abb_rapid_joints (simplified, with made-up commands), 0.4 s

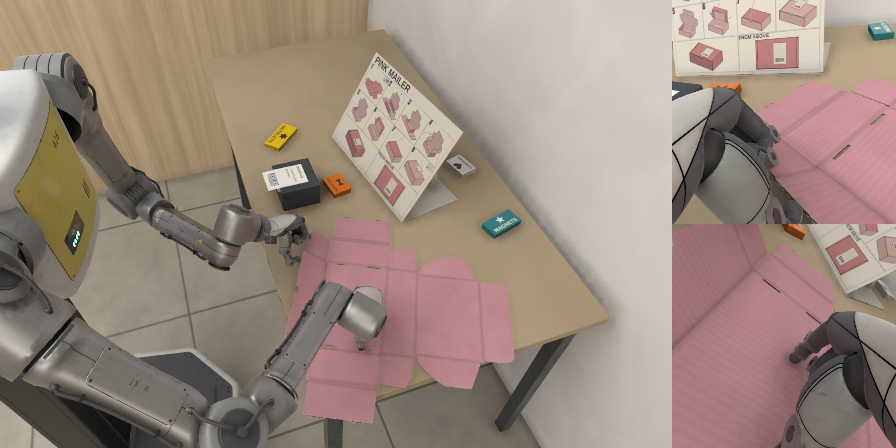R joints 44 29 -62 83 66 -46 -23, 626 -38 813, 2 0 -100, 29 96 0, 73, tips 9 -10 133, 16 113 133, 7 47 80, -11 43 72. L joints 1 15 -43 109 -33 -82 105, 516 158 851, 38 -21 -90, -61 -78 -8, 12, tips 14 -19 122, 22 -45 69, 7 -47 80, -11 -43 72. Torso joints 839. Base. Camera 483 -654 1884, 9 65 -75, 99 -13 0
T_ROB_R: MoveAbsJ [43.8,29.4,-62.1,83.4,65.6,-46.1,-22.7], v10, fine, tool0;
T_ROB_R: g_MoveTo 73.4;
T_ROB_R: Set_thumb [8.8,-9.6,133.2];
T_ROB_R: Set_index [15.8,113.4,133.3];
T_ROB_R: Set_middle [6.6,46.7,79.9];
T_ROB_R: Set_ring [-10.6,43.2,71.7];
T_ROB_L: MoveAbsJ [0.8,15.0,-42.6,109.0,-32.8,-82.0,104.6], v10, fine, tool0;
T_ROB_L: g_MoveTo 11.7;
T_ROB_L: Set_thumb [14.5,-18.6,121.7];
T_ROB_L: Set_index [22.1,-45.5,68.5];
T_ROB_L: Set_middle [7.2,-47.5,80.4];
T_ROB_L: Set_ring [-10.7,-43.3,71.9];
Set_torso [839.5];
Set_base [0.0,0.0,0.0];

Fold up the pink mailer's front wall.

T_ROB_R: MoveAbsJ [43.4,28.6,-62.8,81.0,67.8,-45.5,-25.7], v30, fine, tool0;
T_ROB_R: g_MoveTo 58.4;
T_ROB_R: Set_thumb [11.8,10.4,137.2];
T_ROB_R: Set_index [22.7,97.3,137.4];
T_ROB_R: Set_middle [6.6,46.6,79.8];
T_ROB_L: MoveAbsJ [1.4,13.6,-42.3,108.4,-31.7,-85.4,102.8], v20, fine, tool0;
T_ROB_L: g_MoveTo 10.8;
T_ROB_L: Set_thumb [14.5,-19.4,122.3];
T_ROB_L: Set_index [22.3,-44.9,68.9];
T_ROB_L: Set_middle [7.2,-47.0,79.9];
T_ROB_L: Set_ring [-10.7,-43.3,72.1];
Set_torso [837.9];
Set_base [0.0,-0.1,0.0];
